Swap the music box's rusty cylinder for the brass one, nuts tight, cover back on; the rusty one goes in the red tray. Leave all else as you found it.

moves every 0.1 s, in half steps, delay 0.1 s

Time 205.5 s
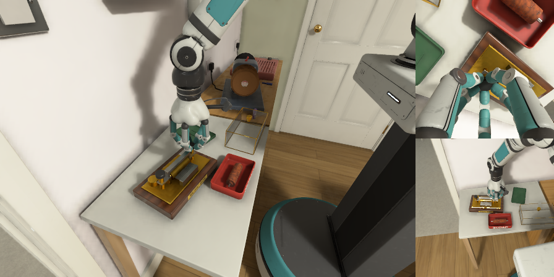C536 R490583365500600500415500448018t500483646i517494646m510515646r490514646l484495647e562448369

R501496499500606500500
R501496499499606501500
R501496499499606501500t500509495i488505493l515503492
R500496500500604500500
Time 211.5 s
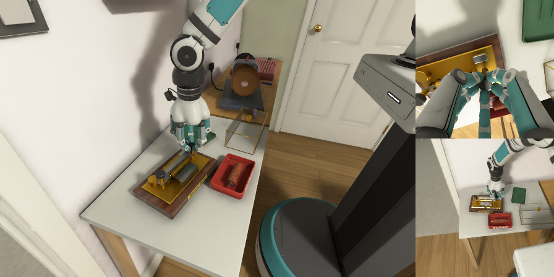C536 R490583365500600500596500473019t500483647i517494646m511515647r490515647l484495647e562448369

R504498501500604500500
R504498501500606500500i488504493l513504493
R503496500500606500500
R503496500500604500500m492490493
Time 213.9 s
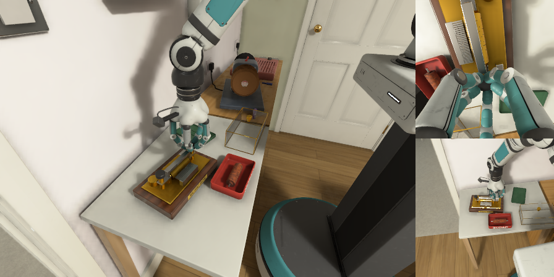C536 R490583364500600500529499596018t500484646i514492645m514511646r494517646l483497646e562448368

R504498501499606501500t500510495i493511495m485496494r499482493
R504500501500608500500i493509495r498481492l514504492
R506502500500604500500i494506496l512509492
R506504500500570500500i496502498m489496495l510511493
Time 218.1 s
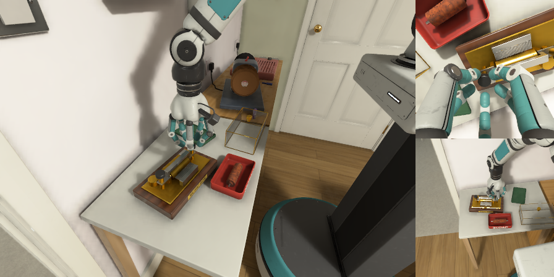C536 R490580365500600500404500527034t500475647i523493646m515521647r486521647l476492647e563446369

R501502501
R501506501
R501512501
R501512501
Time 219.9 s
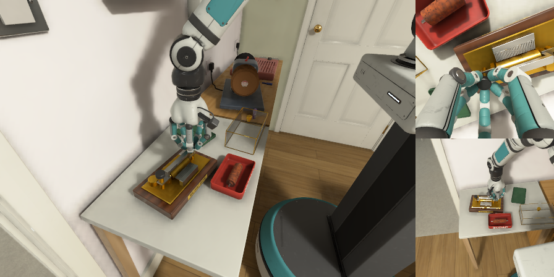C536 R490583365500600500404500527018t500481648i518494646m510513647r490513647l483494647e562448369

R503498500t500514492i487504493m490486490r510485490l517505490
Rt500512494i490503495m492489492r508488492l514504492
Rt500511494
Rt500513493i489503494m490487491r509486491l516504491
R501498501500506500500t500515492i486504492m489485489r510483488l519505489
R501498501500534500500t500516491i485504491m488484488r511482487l519506488
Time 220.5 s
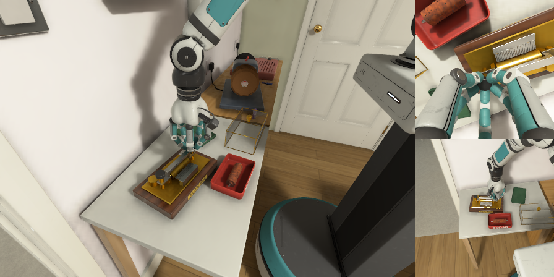C536 R490583365500600501404500529017t500482647i517495645m510513646r491513647l484495647e562448369

R503498500499566501500t500514493i488503493m490486490r509485490l517505490
R503498500499580501500t500515492i486505492m488486489r509483489l519503489
R501498499500578500500i486507492m485486489r508481488l520501489
R500498500500550500500i487510491m483488488r505479488l520498489
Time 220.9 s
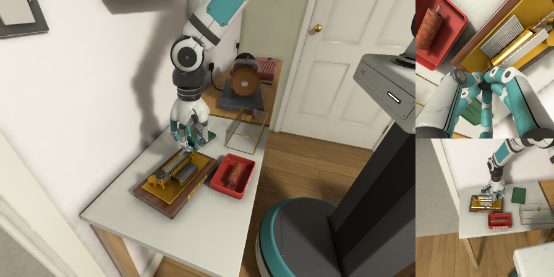C536 R490583365500600500432500573017t500483647i514490645m514510646r495516646l483500646e562448369

Ri489512492m481490489r503478488l521494489
R501498501499504501500t500515491i490514492m481491489r501477488l522492489
Ri491515492m480492489l522491488
R501498501500508500500i491516492r500476488l523490488
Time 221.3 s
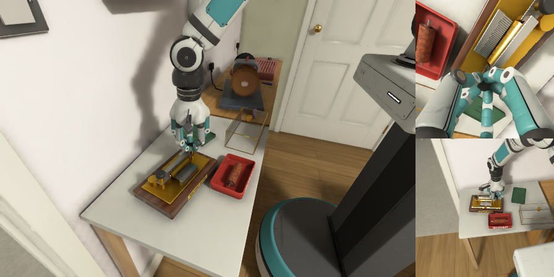C536 R490583365500600500437500578017t500483647i514490645m513509646r495516646l483500646e562448369

R501498501500536500500m479493489l523489488
R503498500500568500500
R503498500500582500500
R501498499500578500500i489507493m482492490r500477489l524490488
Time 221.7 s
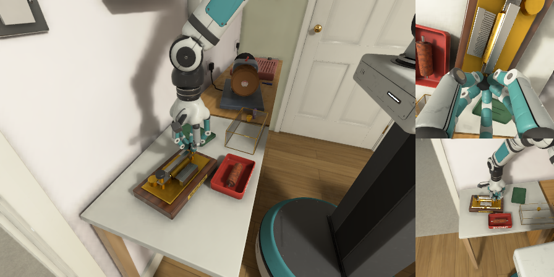C536 R490583365501600500474500596016t500481647i517502644m507514646r493512646l484496646e562448369

R500500497500550503500i488500494m488489491r502480490l522494488
R497500497500520503500t500517491i485495494m497486493r508488492l515505491
Ri483493493m504484495r513498496l513509492
Ri483491492m506483494r514500496l513514490
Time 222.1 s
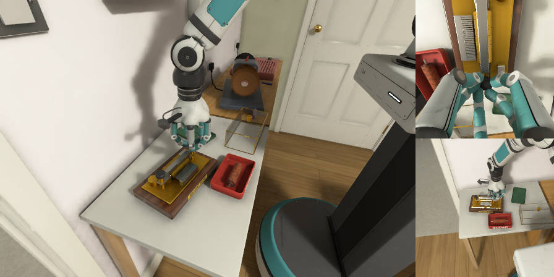C536 R490583365501600500496500600015t500483647i518503644m497516643r485501643l490488645e562448369

R497500500t500512494i487497494m501488496r507498497l511508493
R497498500t500504498i495498499m501495499r503499499l504503498
R497496500t500499500i500501500m499500500r499499500l500499500
Ri501500500l500499500
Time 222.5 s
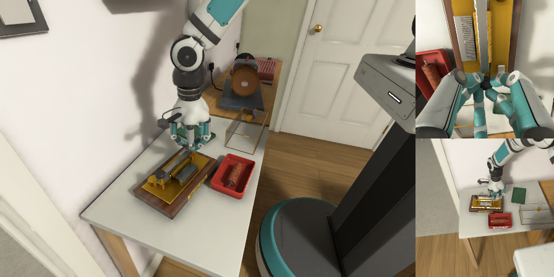C536 R490583365501600500496500600018t500483647i519503645m498517644r484502644l488489645e562448369

R499496501t500499499m501500499r500500499l500499499
Rt500499499i501499500m502500499r501501499l500500499
Rt500497500i503498500m503502500r500503499l498499499
Rt500496500i505495501m508505501r498509500l493500500
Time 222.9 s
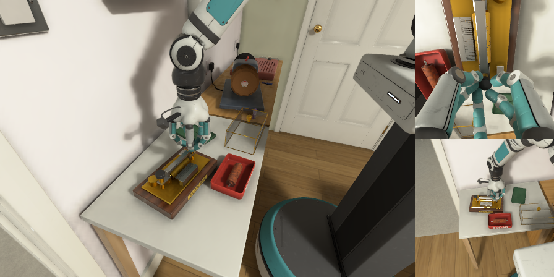C536 R490583365500600500496500600021t500480647i520503644m498518643r482503643l487487645e562448369

Rt500496500i504493502m513505503r497513502l491501501
Ri502492502m513501503r500517503l492504502
Rr503512503l495504501
R506484505i500496501m505498501r504506502
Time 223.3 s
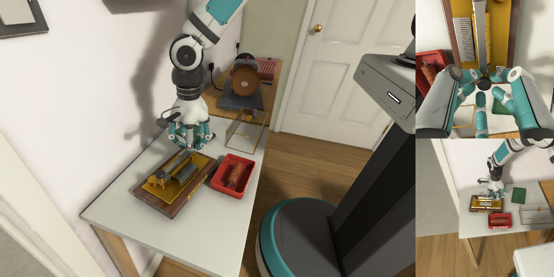C536 R490583365500600500496500600032t500476647i523495646m511521646r482518646l478490646e562448369

R512468511499498501500r503501501l499502500
R536464529496496504500
R560472550495494509500
R576480565492492512500r501500500
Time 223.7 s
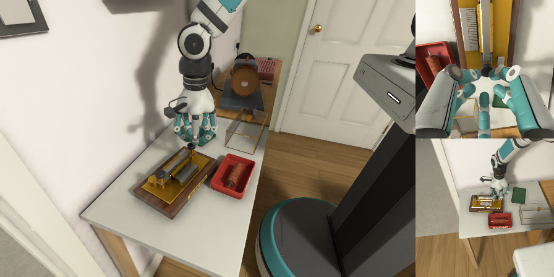C536 R496577371497600498493502600032t500476647i523493647m513519646r485519647l477492646e569439372

R581486569490490515500
R579488567491490516500
R578490566491490516500
R572492561491490516500m501500500
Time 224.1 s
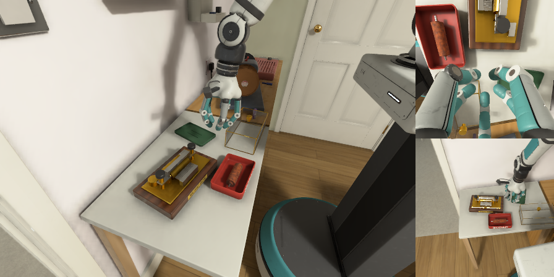C536 R513574385485598490485508599031t500476647i523493647m513519646r486520647l477492646e581429381

R567492557492490515500
R563494553494490513500
R564494554495490514500
R567494557494490516500
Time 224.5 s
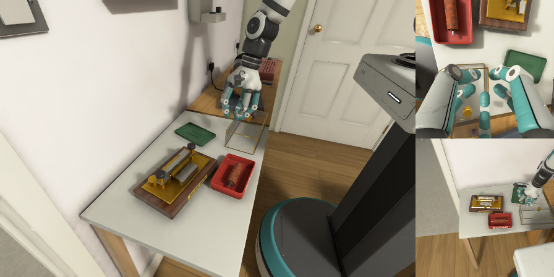C536 R527573397475595483477511597032t500476647i523493647m514519646r486520647l477492646e590424389

R570498559492490515500
R570508562494490513500
R558520549496492510500
R536528529
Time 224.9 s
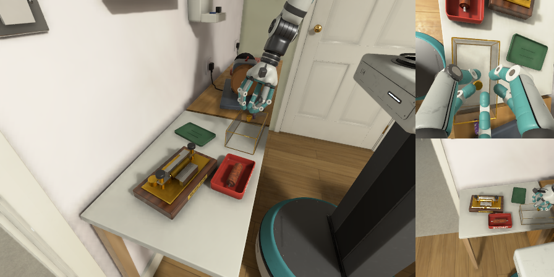C536 R541574409467591477470513595032t500476647i523493647m514519646r486520647l477492646e596424399

R516522512500498503500
R506510502
hold
hold
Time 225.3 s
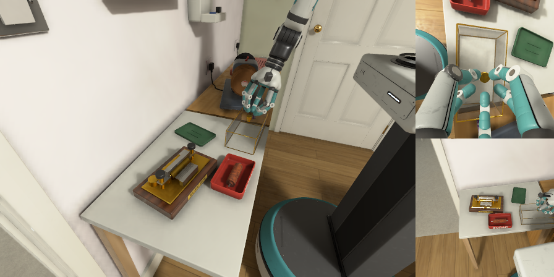C536 R543577410466591476469513594032t500476647i523493647m514519646r486520647l477492646e595426402

hold
R500500500
R496514496500498500500
R493526493
R493526493500498500500
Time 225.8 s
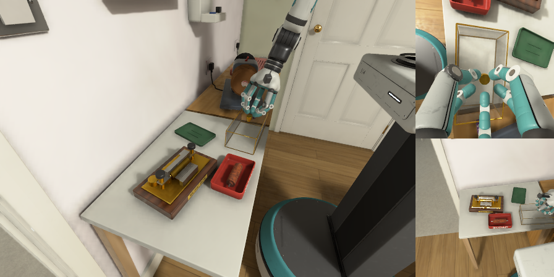C536 R541581410466591476468513594032t500476647i523493647m514519646r486520647l477492646e592428403

R494520495
hold
hold
Rt500502500i498500500m499499500r500499500l501501500
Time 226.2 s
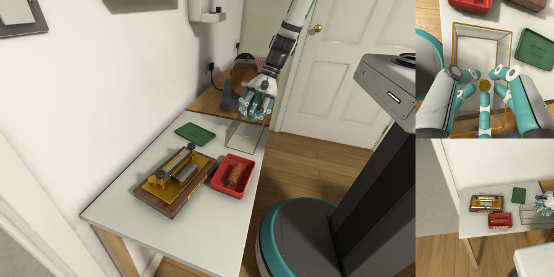C536 R541583409466591476468513594031t500476647i523493647m514519646r486519646l478492646e589430404

Rt500505500i495501500m497497500r502496500l504502500
hold
Rt500505500i495502500m497496500r503496500l504501500
Rt500505500i495502500m497496500r503496500l504501500
Rt500505500i495502500m498496500r503496500l504501500
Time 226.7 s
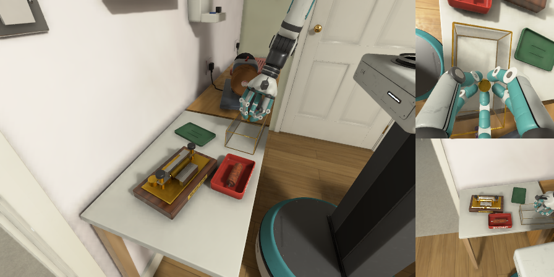C536 R540583409466591476468513594022t500482647i518494647m511516646r489515647l481494646e589430404

Rt500503500i494502500m497496500r501500500l502501500
Rt500500499i499500499m497496500r500500499l499500500
Rt500503498i495501497m498498498r503496497l503501498
Rt500507496i491503494m496494495r506491495l509502495
R503500500t500509496i488504494m495493494r507490494l512503494
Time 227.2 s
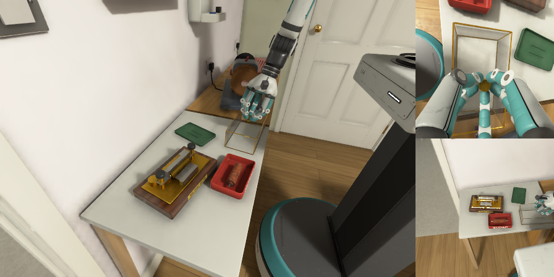C536 R540583409466591476468513594018t500483647i516495647m509513647r489515647l482494647e589430404

Rr506490495l511503495
hold
Rm495492495
Rt500508496i488503494r506490495
hold
Ri488504493m494492495r506490494
Rt500509496i487504493l511503495
R501500499r506489494
Rm494491495l511503494
Rt500510495i486504492m493490494r507488493l512504493
Rt500510494i485505491m492489492r508487492l513504492
Rl513504493
